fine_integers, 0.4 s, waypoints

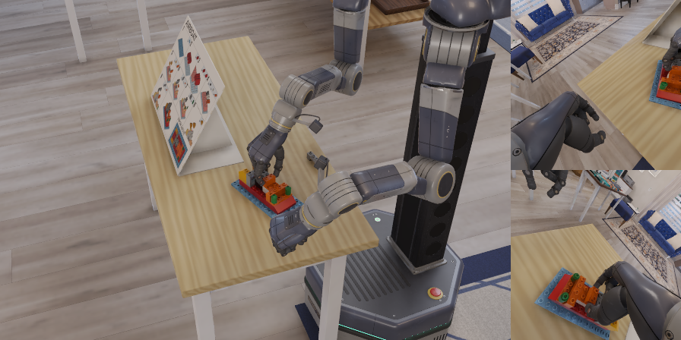R 426 9 70, -3 1 -100, 95 30 -3, 19, tips 15 23 124, 15 70 125, 7 45 63, -10 43 56, -22 42 51. L 478 270 112, -22 -19 -96, -92 37 14, 11, tips 15 -28 124, 15 -65 125, 7 -43 74, -10 -40 66, -22 -39 60. Base. Camera 861 1092 1111, -26 -71 -66, -93 36 -2
42643,910,7020,-18368,-25076,196,1918,1476,2317,12396,1503,6954,12487,686,4515,6299,-1014,4316,5596,-2205,4192,5116,47789,26996,11166,16150,-23485,462,1089,1493,-2833,12409,1530,-6519,12485,662,-4325,7429,-1022,-4035,6595,-2180,-3871,5969,0,0,0

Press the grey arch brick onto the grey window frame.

41031,209,9760,-18362,-25090,169,5067,1472,136,12401,1496,9223,12506,637,4344,7145,-1013,4251,6019,-2159,4031,5527,47722,27077,11222,16152,-23484,470,1048,1476,-2816,12410,1517,-6484,12476,656,-4334,7450,-1034,-4019,6580,-2153,-3863,5972,74,30,-4
